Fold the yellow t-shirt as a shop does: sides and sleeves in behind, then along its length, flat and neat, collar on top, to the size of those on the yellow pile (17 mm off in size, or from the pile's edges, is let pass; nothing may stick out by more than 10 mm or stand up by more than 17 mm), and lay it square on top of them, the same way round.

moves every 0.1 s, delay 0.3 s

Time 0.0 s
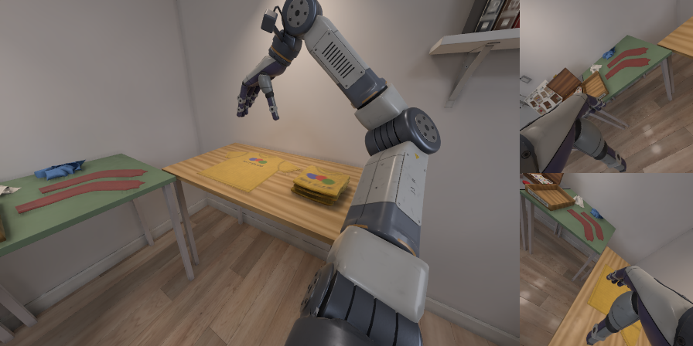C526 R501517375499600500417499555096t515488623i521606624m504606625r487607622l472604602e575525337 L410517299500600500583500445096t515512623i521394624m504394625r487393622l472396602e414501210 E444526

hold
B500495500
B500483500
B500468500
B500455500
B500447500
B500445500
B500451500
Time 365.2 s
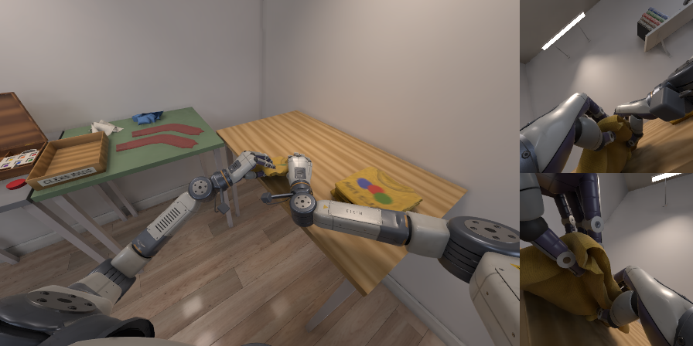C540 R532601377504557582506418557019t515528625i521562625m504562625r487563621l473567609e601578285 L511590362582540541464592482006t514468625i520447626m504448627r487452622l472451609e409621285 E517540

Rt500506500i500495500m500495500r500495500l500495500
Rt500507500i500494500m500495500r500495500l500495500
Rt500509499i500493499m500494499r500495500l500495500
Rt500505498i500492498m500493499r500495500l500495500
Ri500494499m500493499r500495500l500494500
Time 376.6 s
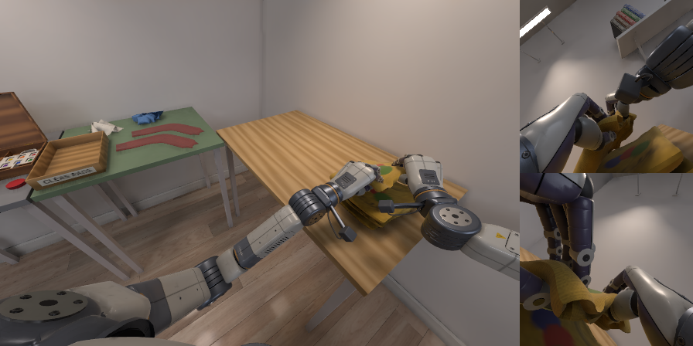C540 R607583351525555579508417555005t514534626i520555626m504553627r487548622l472549609e641562232 L584584337583541538463591483006t515468625i520446626m504448627r487452622l472451609e469629290 E517540

R501506490501500500500 L501505490e498504494
R500505491501500500500 L501505490e498504494
R500505491501500500500 L500505490e497503494
R500505492501500500500 L500505491e497503495
R500504493501500500500 L499505493e497503496
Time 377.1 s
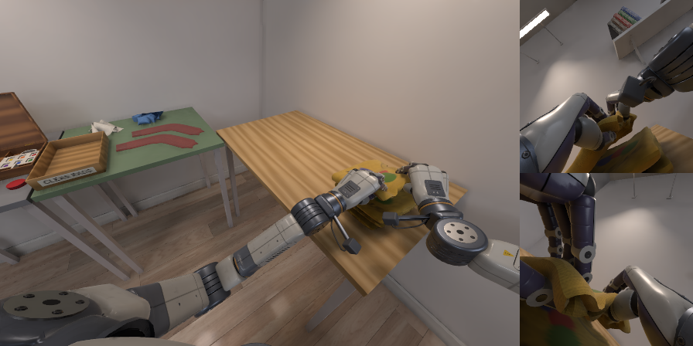C540 R608586346525553581508416553005t514534626i520555626m504553627r487548622l472549609e641564227 L585586332583541538463591483006t515468625i520446626m504448627r487452622l472451609e469630287 E517540

R500504495501500500500 L499504494e498503496
R500503496 L500502495e499502496
L500501497e499501498
hold
R500500500
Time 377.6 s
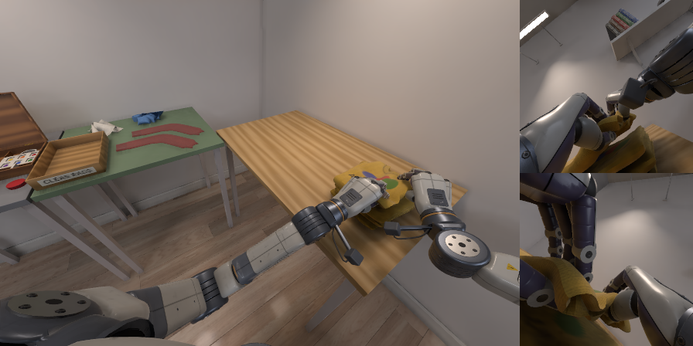C540 R608588342525552582508415552005t514534626i520555626m504553627r487548622l472549609e642564224 L585589327583541538463591483006t515468625i520446626m504448627r487452622l472451609e467632284 E517540

hold
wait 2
R501500500 L500501499
R502500498501501500500 L501501498e498499502
R502501497 L502501497e497499504
R502502497501501500500 L501501498500501499500
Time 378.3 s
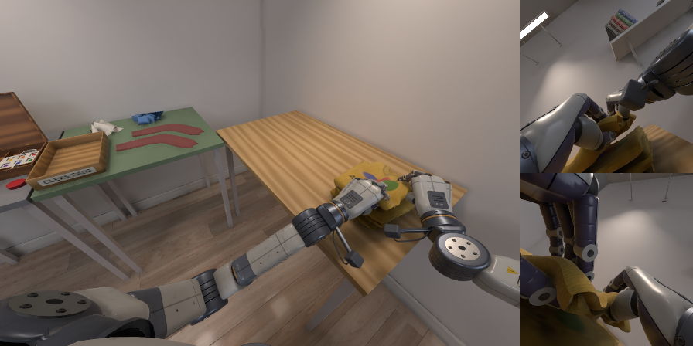C540 R608589341525552582508415552005t514534626i520555626m504553627r487548622l472549609e642565223 L585589327583541538462591483006t515468625i520446626m504448627r487452622l472451609e467632284 E517540

R502502497501502500500 L501502497
R502502496 L501503497500501500500
R502503496501501500500 L501503497500501500500
R503503496501501500500 L501503498500502500500
R502503497501502500500 L500503498
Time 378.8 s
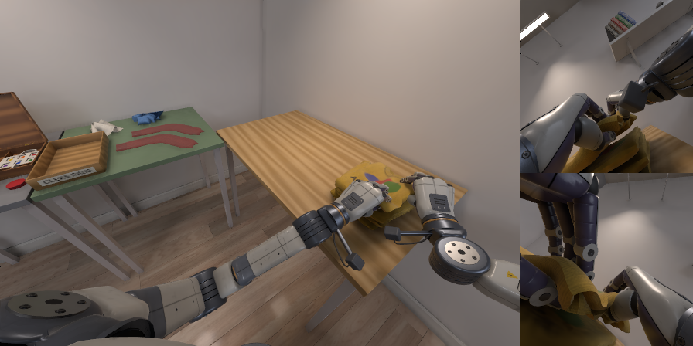C540 R609589339527550582509414550005t514534626i520555626m504553627r487548622l472549609e642565222 L586590325584540537463592484006t515468625i520446626m504448627r487452622l472451609e467632285 E517540

R501504497 L499503499500501500500
R500504497501501500500 L499503498500501500500
R500504496501501500500 L499503498
R500504497501501500500 L499502499500501500500
R500503498 L499502499
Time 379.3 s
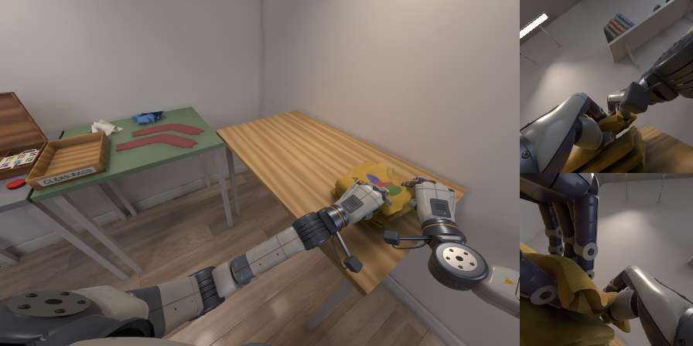C540 R610591338528549582510413548005t514534626i520555626m504553627r487548623l472549609e642566222 L586592324585540535463592485006t515468625i520446626m504448627r487452622l472451609e465632285 E517540

hold
hold
hold
hold
hold
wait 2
